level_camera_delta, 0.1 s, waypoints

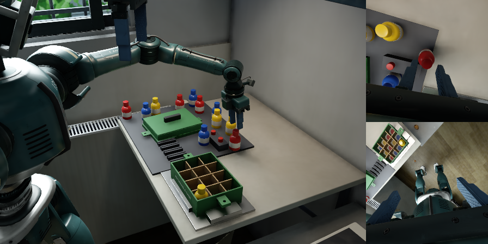R -94 187 630, 0 100 0, -13 0 -99, 110. L 191 617 1076, 12 99 6, 45 0 -90, 36. Base. Camera 1597, 0 49 87, 100 1 0

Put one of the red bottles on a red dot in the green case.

R500500500 L500520499500500500500 B500500500
